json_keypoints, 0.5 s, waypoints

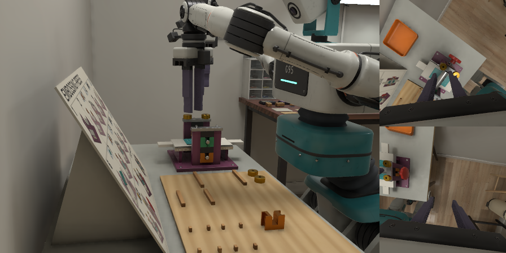R 314 -327 991, 0 0 -100, 1 -100 0, 60. L 396 -74 946, -1 0 -100, -73 -68 1, 38. Base. Camera 602 976 1122, -18 -96 -21, -98 18 2
{"right": {"points": [314.2, -326.8, 1111.1, 313.4, -286.6, 991.2, 314.1, -366.5, 991.0]}, "left": {"points": [397.2, -74.5, 1065.8, 374.6, -93.9, 946.0, 416.7, -54.4, 945.6]}, "base": [0.0, 0.0, 0.000]}

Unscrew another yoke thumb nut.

{"right": {"points": [314.3, -326.6, 1111.2, 313.5, -286.2, 991.4, 314.2, -366.2, 991.1]}, "left": {"points": [408.1, -96.2, 1065.0, 382.8, -111.0, 945.1, 432.5, -81.7, 944.9]}, "base": [0.1, 0.0, 0.000]}
